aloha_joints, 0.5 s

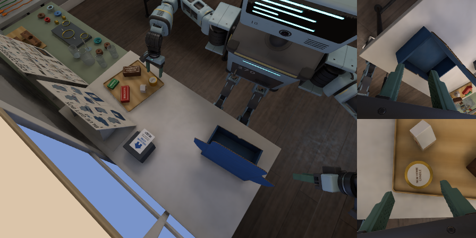R joints 113 119 -93 130 84 -68 11, 290 -526 86, 24 0 -97, 1 -100 0, 75. L joints 121 58 -70 91 113 -97 70, 525 296 263, -1 -44 -90, 52 -77 37, 40. Torso joints 370. Base. Camera 789 -59 915, -34 -21 -92, -50 87 -1
[2.112, 1.006, -1.213, 1.581, 1.972, -1.688, 1.219, 0.36, 1.970, 2.077, -1.618, 2.272, 1.470, -1.179, 0.197, 0.69, 0.370, 0.000, 0.000, 0.000]

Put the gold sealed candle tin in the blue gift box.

[2.098, 1.008, -1.219, 1.583, 1.968, -1.677, 1.214, 0.36, 1.977, 1.966, -1.814, 2.177, 1.344, -1.031, 0.244, 0.69, 0.375, 0.000, 0.000, 0.000]
